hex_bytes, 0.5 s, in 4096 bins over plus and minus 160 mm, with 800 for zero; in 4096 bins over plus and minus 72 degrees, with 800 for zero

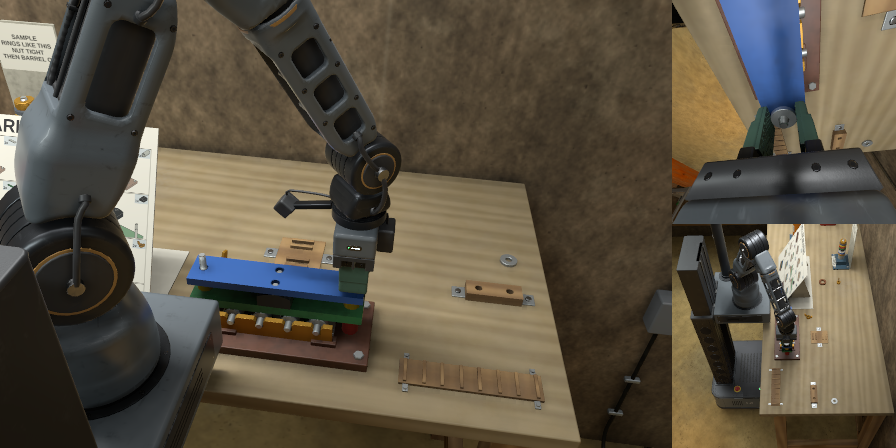R 44 547 613, 0 100 0, 13 0 99, 29. Base. Camera 1522, 2 60 80, 100 -3 0

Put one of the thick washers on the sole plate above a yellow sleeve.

8007FF85580080080088B800800800
